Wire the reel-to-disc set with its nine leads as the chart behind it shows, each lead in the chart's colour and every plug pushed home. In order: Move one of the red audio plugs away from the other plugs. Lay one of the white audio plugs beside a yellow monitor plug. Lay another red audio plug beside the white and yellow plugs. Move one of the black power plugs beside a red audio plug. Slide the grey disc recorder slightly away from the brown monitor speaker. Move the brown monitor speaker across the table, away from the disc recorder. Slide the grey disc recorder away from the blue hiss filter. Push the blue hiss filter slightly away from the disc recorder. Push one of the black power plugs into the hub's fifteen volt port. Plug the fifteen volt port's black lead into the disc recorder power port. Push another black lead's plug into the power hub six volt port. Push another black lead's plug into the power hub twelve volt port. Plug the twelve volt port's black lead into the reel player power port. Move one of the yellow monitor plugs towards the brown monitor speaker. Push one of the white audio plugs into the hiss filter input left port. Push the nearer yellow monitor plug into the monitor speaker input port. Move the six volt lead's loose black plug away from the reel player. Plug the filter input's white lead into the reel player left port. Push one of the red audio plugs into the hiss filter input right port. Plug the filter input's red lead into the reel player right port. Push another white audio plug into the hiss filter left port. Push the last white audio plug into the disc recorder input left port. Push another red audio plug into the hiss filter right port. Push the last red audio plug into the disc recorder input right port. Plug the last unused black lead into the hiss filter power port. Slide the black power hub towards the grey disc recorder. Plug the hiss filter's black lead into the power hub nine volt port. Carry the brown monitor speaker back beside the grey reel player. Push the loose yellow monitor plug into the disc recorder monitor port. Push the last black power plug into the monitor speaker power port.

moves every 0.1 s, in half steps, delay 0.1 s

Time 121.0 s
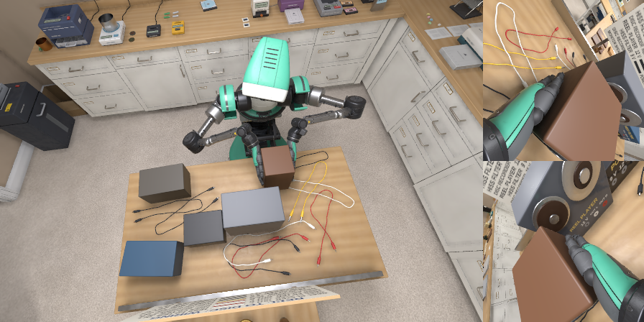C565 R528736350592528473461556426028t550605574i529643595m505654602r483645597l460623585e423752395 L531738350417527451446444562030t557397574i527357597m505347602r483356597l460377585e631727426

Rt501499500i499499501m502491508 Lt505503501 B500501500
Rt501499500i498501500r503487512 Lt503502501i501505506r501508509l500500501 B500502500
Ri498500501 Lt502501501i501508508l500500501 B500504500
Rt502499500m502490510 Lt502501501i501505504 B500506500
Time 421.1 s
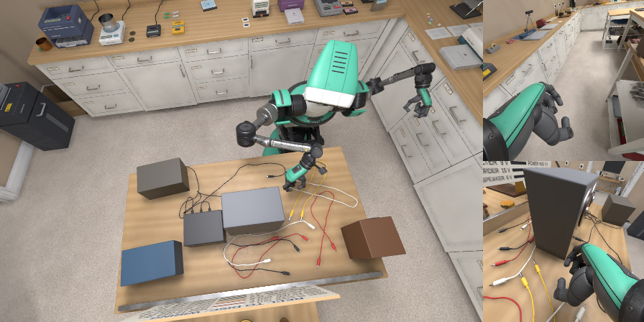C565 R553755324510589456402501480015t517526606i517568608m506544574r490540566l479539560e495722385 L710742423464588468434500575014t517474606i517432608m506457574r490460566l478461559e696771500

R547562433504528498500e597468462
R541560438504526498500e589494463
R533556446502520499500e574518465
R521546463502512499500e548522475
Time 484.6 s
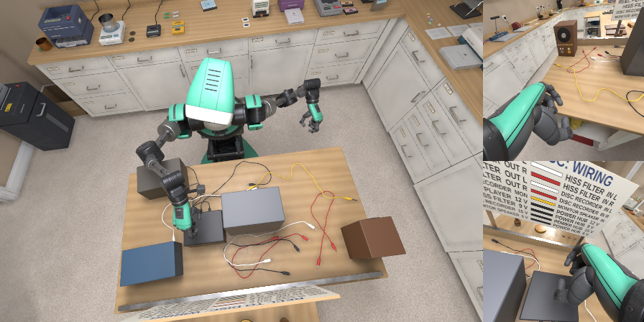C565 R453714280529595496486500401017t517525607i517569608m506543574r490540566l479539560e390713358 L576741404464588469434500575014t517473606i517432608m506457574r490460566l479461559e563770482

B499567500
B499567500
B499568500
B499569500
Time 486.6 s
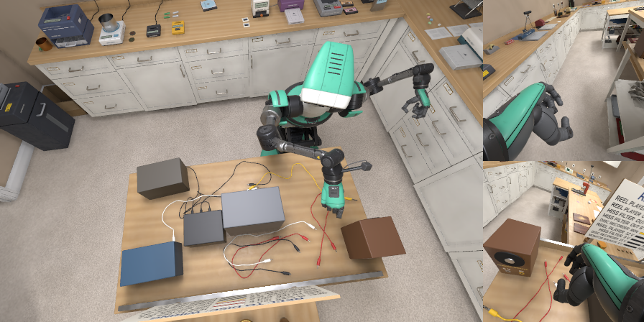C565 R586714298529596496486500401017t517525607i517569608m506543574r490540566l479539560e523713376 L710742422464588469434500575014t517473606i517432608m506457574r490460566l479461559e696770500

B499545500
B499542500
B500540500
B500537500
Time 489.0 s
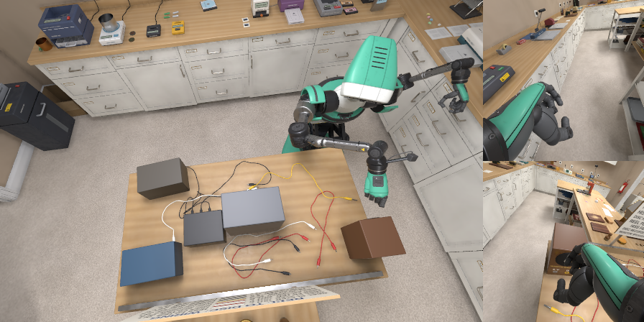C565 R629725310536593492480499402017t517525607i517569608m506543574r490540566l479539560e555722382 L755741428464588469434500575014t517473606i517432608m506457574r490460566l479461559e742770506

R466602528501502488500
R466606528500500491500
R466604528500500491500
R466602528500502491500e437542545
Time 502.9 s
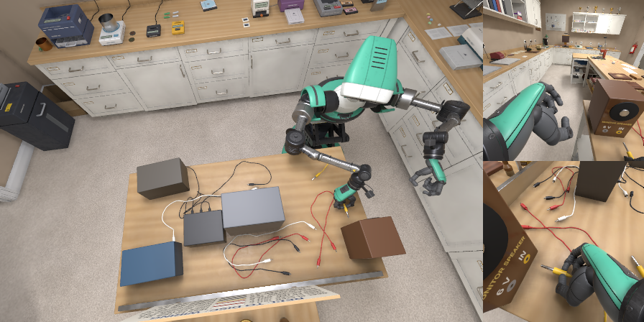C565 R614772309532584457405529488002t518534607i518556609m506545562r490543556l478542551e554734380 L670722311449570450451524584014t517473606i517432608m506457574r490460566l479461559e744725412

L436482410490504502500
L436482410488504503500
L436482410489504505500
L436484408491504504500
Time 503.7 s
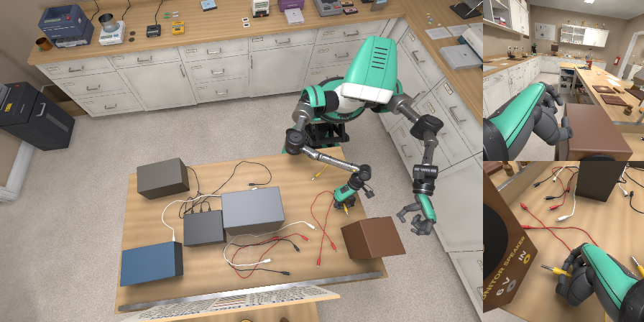C565 R614772309532585457405529488002t518534607i518556609m506545562r490543556l478542551e554734380 L643716274442563448458532585014t517473606i517432608m506457574r490460566l479461559e705724391

L480518465495500502500
L494518485
L505512496
L504504498
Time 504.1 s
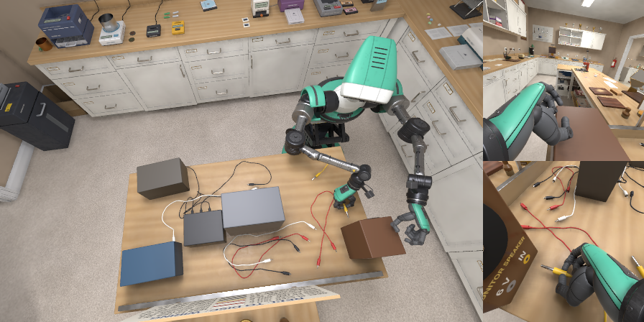C565 R614772309532584457405529488002t518534607i518556609m506545562r490543556l478542551e554734380 L638720268441561447458534584014t517473606i517432608m506457574r490460566l479461559e691726389

hold
hold
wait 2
L503498501
hold
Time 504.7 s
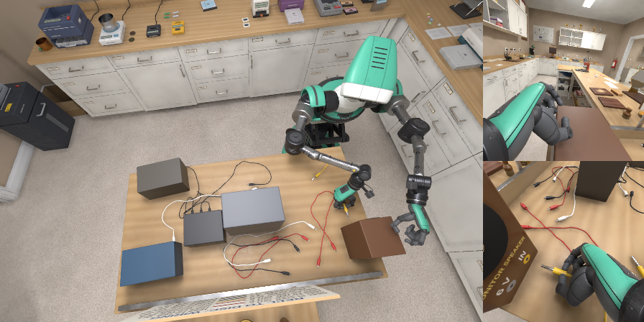C565 R614772309532584457405529488002t518534607i518556609m506545562r490543556l478542551e554734380 L639720268441560446458534584014t517473606i517432608m506457574r490460566l479461559e691726388

hold
hold
L501500502
L501506502
L500512500
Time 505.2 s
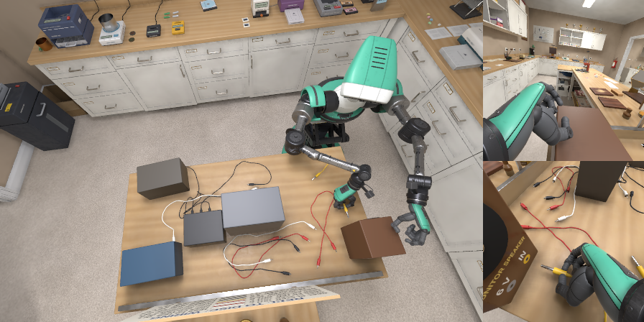C565 R613772309532584457405529488002t518534607i518556609m506545562r490543556l478542551e554734380 L639720268441560446458534584014t517473606i517432608m506457574r490460566l479461559e692726388

L500514500
L500512500
L501512502
L501514502
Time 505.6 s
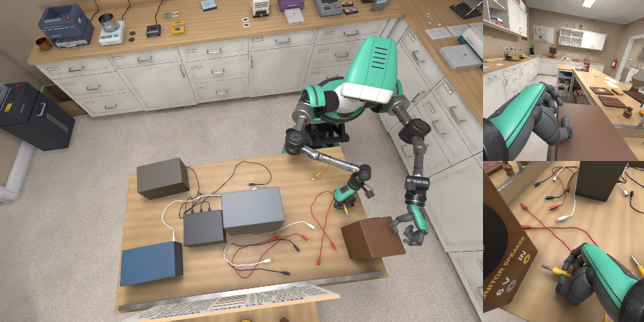C565 R614772309532584457405529488002t518534607i518556609m506545562r490543556l478542551e554734380 L639723268441560446458534584014t517473606i517432608m506457574r490460566l479461559e693728388

L500516500
L497518499t498503501
L497518497
Lt496505501
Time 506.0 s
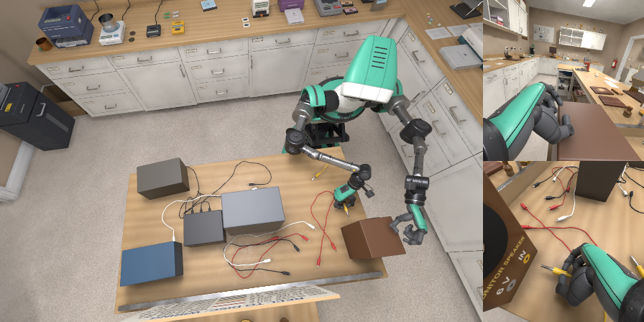C565 R614772309532584457405529488002t518534607i518556609m506545562r490543556l478542551e554734380 L640724269441560446458534584011t520470605i517432608m506457574r490460566l479461559e695728388

L496516495t495506502
Lt493507502
hold
Lt492508502
R500500496 L494518496t491509502
R500500491 L494520496t490509502
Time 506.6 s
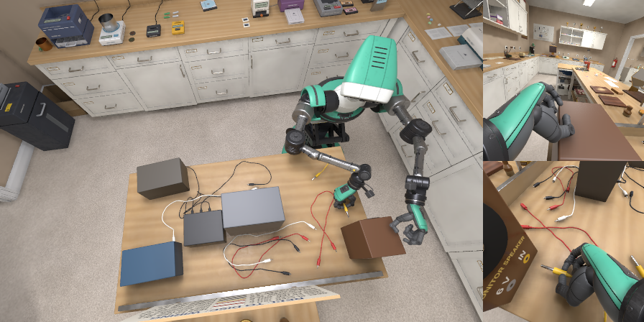C565 R614772309532584457405529488002t518534607i518556609m506545562r490543556l478542551e554734380 L640724269441560447458533584011t521470606i517432608m506457574r490460566l479461559e695729388

R499500487 Lt490510502
R498500486 Lt489511501
R500500485 Lt488512501
R501500487500502500500 Lt488512501
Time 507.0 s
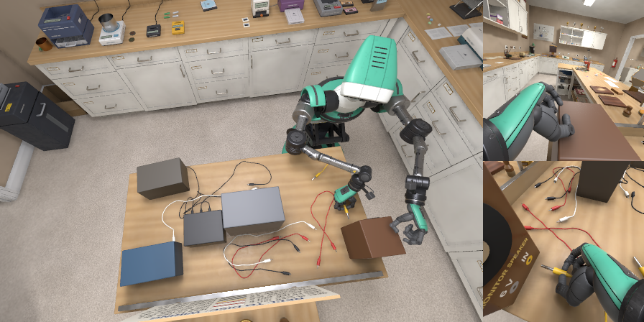C565 R614772307532585457405529488002t518534607i518556609m506545562r490543556l478542551e555734379 L640724269441560447457533584010t520470605i517432608m506457574r490460566l479461559e695729388

R501500487 Lt487513501
R501498487
R501498487 Lt487513501
R501498487 Lt488512500
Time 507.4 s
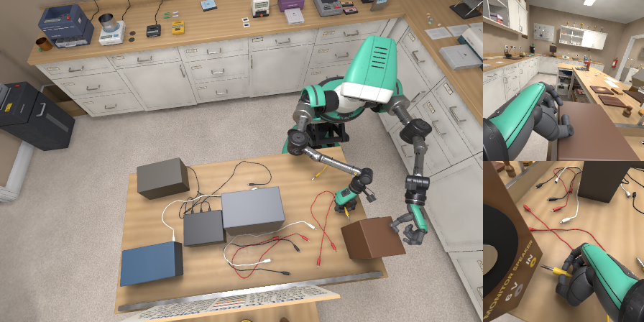C565 R614772304531585457405529489002t518534607i518556609m506545562r490543556l478542551e557734379 L639724269441560447457533584011t519470605i517432608m506457574r490460566l479461559e695728388

R499500487 L496522495t490511500
R501500487 L498520495t490511499
R501500487 Lt491511500
R501500487
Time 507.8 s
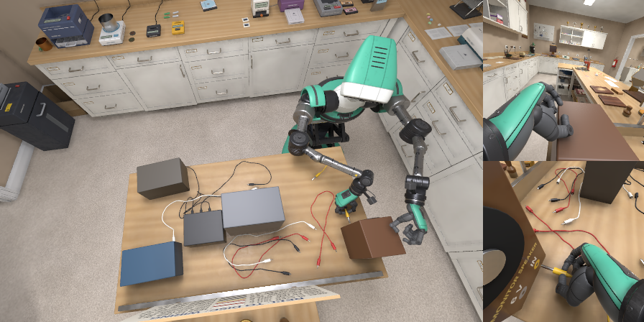C565 R614772302531584457405529488002t518534607i518556609m506545562r490543556l478542551e558734378 L639724269441560447457532584010t518470604i517432608m506457574r490460566l479461559e694728388

R501500488 Lt492511500
R501500488 Lt493511501
R500500489 Lt494511501
R500502491 Lt495511501
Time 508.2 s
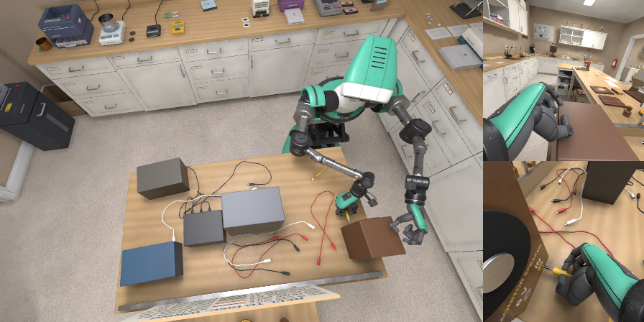C565 R614772299531585457405529488002t518534607i518556609m506545562r490543556l478542551e560734377 L639724269441560447457533584011t519470604i517432608m506457574r490460566l479461559e694728388

R502502490
R501500488 Lt495511501
R501500487 Lt495511501
R501500487 L494520496t495511501
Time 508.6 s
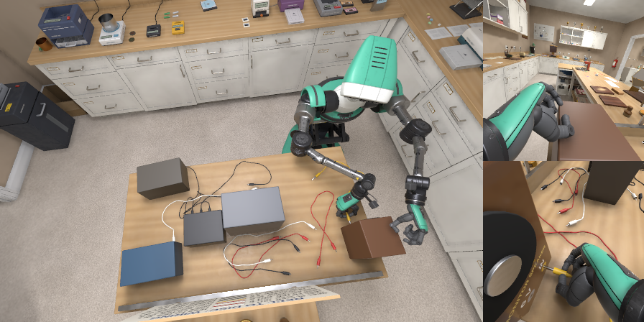C565 R614772297531585457405529488002t518534607i518556609m506545562r490543556l478542551e561734377 L640724269441560447457533584012t520471604i517432608m506457574r490460566l479461559e695728388

R501502487t501513493i503486490 Lt495511501
R500502485t502516492i504483488 L494520496t495511501
R500502500t503518490i505481486 Lt496511501
Rt503519489i504480485
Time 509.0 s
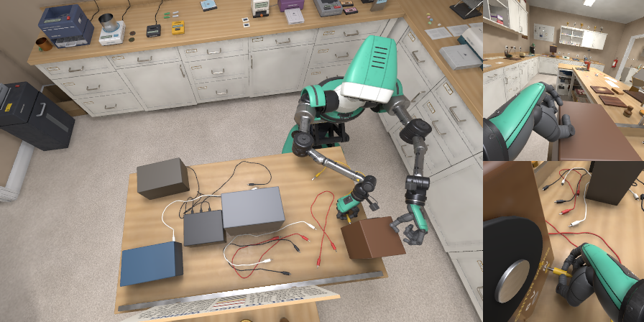C565 R615772296531584456405529488002t518534607i518555609m506545562r490543556l478542551e562734377 L640724269441560447457533584012t521471604i517432608m506457574r490460566l479461559e695729388

hold
Ri505481485
hold
hold
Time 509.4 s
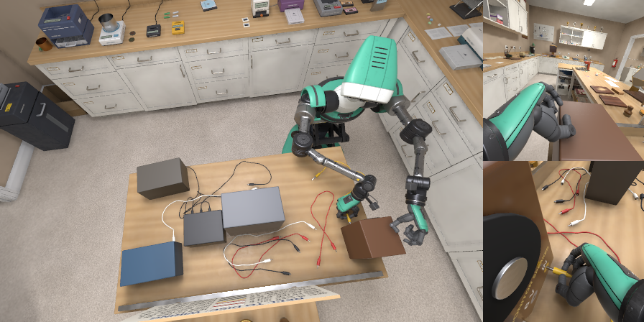C565 R615772296531584457405529488002t518534607i519555609m506545562r490543556l478542551e562734377 L640724269441560447457533584012t522472604i517432608m506457574r490460566l479461559e695729388

Rt502521487i505479483
Rt503523485i506477481 L490520498
Rt503525483i506476479
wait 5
Lt494510501
hold
hold
hold
hold
R497500497502500499500
R496500495 Lt493510501
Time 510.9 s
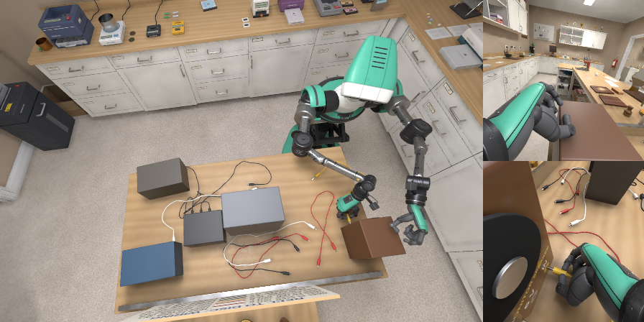C565 R615772296531585457405529488001t518534607i519556609m506545562r490543556l478542551e562734377 L640724269441560447457533584012t522471604i517432608m506457574r490460566l479461559e695729388

R499500492503500501500t503522486i506478482
R499502487501502502500t503520487i505479483
R500502485500504500500t503522486i506478481
R500502485t503525484i506476479 Lt494511501
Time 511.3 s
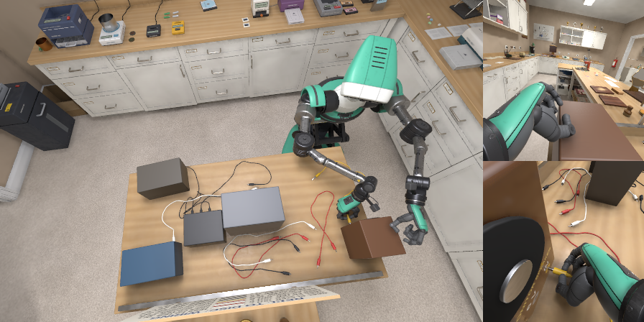C565 R615772295531585458405529489001t518534607i518556609m506545562r490543556l478542551e564734376 L640724269441560447457533584011t522471604i517432608m506457574r490460566l479461559e695729388

R499502483500504500500 L491522495
R500504480500504500500
R501504478500504500500
R501504478500504500500
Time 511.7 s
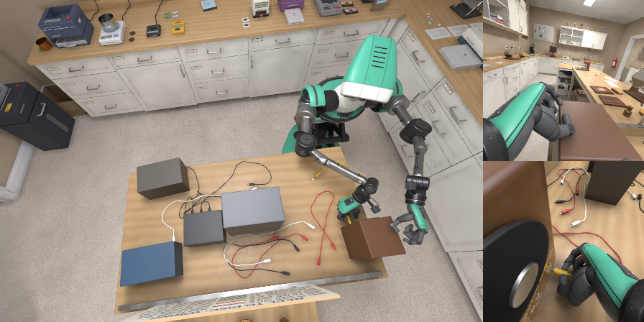C565 R615772294530585457405529492001t516535607i518556609m506545562r490543556l478542551e566734376 L640724269441560446457533584011t522470604i517432608m506457574r490460566l479461559e695729388

R502504479500504500500
R500504480500504500500
R500504480500504500500
hold
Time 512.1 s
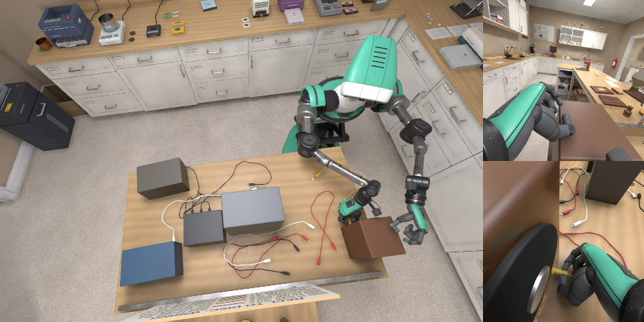C565 R615772292528585456404529494001t515535606i518556609m506545562r490543556l478542551e569734375 L640724269441560447457533584011t522470604i517432608m506457574r490460566l479461559e695729388

Rt506524483i506476480
hold
L491524495
hold
hold
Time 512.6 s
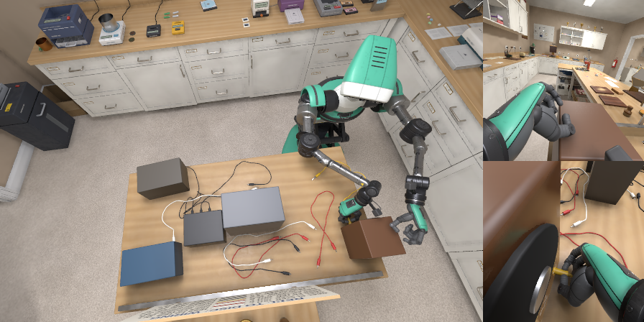C565 R615772291528585456404529495001t515535606i518556609m506545562r490543556l478542551e570735375 L640724269441560446457533584010t522470603i517432608m506457574r490460566l479461559e695729388

R498504495499496498500t504518489i504482487 L492516492t493513503i500498500
R495504502499492498500t501505497i501494497 L492506492t493515503
R495504504t500499500i500501500 L490492498t492515503
R497502503t499498500 L490480507496502500500t493512501
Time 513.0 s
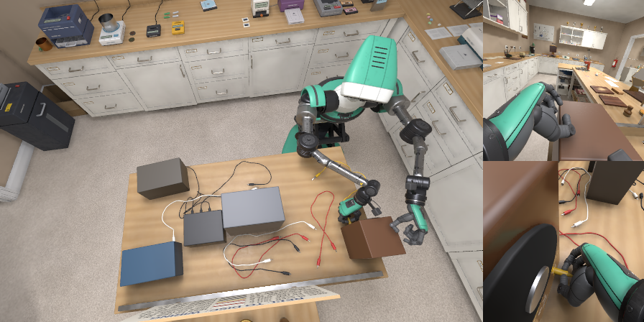C565 R615772292530585456405529492001t515535606i518556609m506545562r490543556l478542551e568735375 L640724269441560447457533584013t521472605i517431608m506457574r490460566l479461559e694729388

R497496508t499498500i500502500 L491480528495506502500
R498488516501498502500t499497500i500503500 L492490552493512505500t499503499
R495476528t500494500i499508499m500499502r500499502l500499501 L496508576497514503500t502495500e598512514
R491466539500496500500t501491501i499510499m500499506r500498504l500499503 L502518589500514500500t503493500e599512522
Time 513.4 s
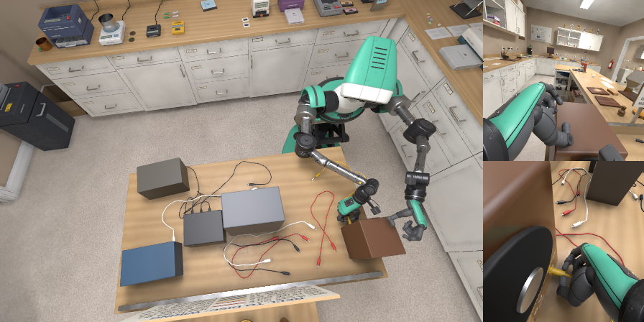C565 R615770294530585457405529490006t515531607i518559609m506545562r490543556l478542551e564734376 L637721276437558448462534586024t515483606i517430608m506457574r490460566l479461559e707729390

R476454550500492500500t502496500m500500507r500499503l500498506 L509520594503510492500t502494500e588504527
R462448558499486503500m500500506r500499506 L513522590505508487500
R449450568501482506500m500500505l500500502e420480537 L513518571505506487500
R440452572499480507500m500499505l501500502e413480547 L511512545504504489500t500499500
